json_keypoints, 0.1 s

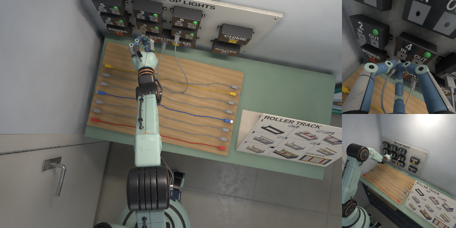R 688 175 1078, 89 27 -37, 18 -95 -26, 4, tips 0 -14 146, 1 1 141, -12 7 146. Base. Camera 347 27 2015, 8 -1 -100, 17 -98 2
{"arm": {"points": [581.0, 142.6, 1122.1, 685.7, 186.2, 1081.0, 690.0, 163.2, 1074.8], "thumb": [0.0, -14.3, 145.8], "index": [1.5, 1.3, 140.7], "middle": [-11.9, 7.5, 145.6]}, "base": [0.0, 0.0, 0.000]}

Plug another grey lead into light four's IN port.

{"arm": {"points": [583.0, 142.0, 1122.9, 687.7, 184.1, 1080.8, 691.4, 165.1, 1075.6], "thumb": [-1.0, 1.7, 136.8], "index": [-0.2, 1.2, 139.8], "middle": [2.3, -13.4, 132.5]}}
